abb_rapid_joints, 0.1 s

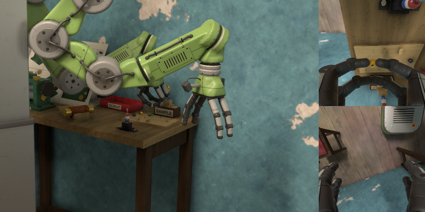R joints 33 -42 85 75 106 164 -17, 347 -370 981, 0 0 -100, 0 100 0, 126, tips 18 -74 147, 18 74 147, -18 74 147, -18 -74 147. L joints -10 10 11 97 125 129 72, 555 149 905, 28 10 -95, -35 94 0, 9, tips 18 13 131, 18 -12 130, -18 -6 131, -18 6 131. Torso joints 758. Base. Camera -628 -1428 1395, 59 77 -24, 80 -60 3
T_ROB_R: MoveAbsJ [33.0,-41.7,85.1,74.7,105.7,164.0,-17.3], vmax, fine, tool0;
T_ROB_R: g_MoveTo 126.1;
T_ROB_R: Set_thumb [18.4,-73.8,146.7];
T_ROB_R: Set_index [18.4,73.7,146.7];
T_ROB_R: Set_middle [-18.4,73.7,146.7];
T_ROB_R: Set_ring [-18.4,-73.7,146.7];
T_ROB_L: MoveAbsJ [-10.4,10.0,11.0,96.9,125.0,128.7,71.7], vmax, fine, tool0;
T_ROB_L: g_MoveTo 9.2;
T_ROB_L: Set_thumb [18.4,13.4,130.9];
T_ROB_L: Set_index [18.4,-11.8,130.2];
T_ROB_L: Set_middle [-18.4,-6.0,130.5];
T_ROB_L: Set_ring [-18.4,6.2,130.5];
Set_torso [758.3];
Set_base [0.0,0.0,0.0];

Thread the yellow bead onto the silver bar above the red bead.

T_ROB_R: MoveAbsJ [33.0,-41.7,85.0,74.8,105.7,164.0,-17.3], vmax, fine, tool0;
T_ROB_L: MoveAbsJ [-10.4,1.4,17.2,105.3,116.9,140.0,63.0], vmax, fine, tool0;
T_ROB_L: g_MoveTo 0.0;
T_ROB_L: Set_thumb [18.4,11.6,129.7];
T_ROB_L: Set_index [18.4,-8.6,128.6];
T_ROB_L: Set_middle [-18.4,-2.6,128.5];
T_ROB_L: Set_ring [-18.4,2.8,128.5];
Set_base [0.1,-0.1,0.0];
